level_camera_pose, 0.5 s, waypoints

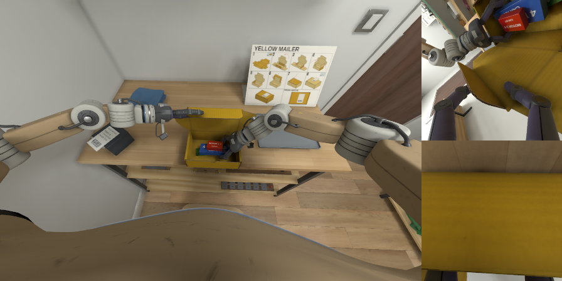R 42 584 316, -55 83 6, -8 2 -100, 35, tips 0 -29 145, 0 22 144. L -56 391 366, 88 35 33, -47 73 50, 50, tips 0 31 145, 0 -36 146. Base. Head 5 57. Camera 601, 0 84 54, 100 0 0
R511646329445583506492502400035t500500500i500500500 L486598342588535533453573550050t500500500i500500500 B500500500 E500500

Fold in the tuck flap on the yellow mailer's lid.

R511648328446584504492500400039t500502501i500506502 L486606342588537530452575545058t500511502i500503500
